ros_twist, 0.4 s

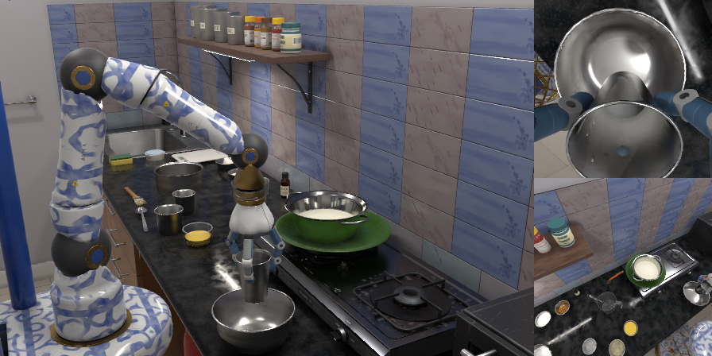R 380 -101 170, 1 0 -100, 44 -90 0, 56, tips 0 -35 146, 31 18 146, -31 18 146. Camera -36 -1063 713, 40 86 -31, 90 -43 -2

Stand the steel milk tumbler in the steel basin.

twist: {linear: {x: -0.004, y: 0.002, z: -0.116}, angular: {x: 0.00, y: 0.00, z: 0.00}}
gripper: {position: 0.041}
thumb: {thumb_x: 0.000, thumb_y: 0.000, thumb_z: 0.000}
index: {index_x: 0.000, index_y: 0.000, index_z: 0.000}
middle: {middle_x: 0.000, middle_y: 0.000, middle_z: 0.000}
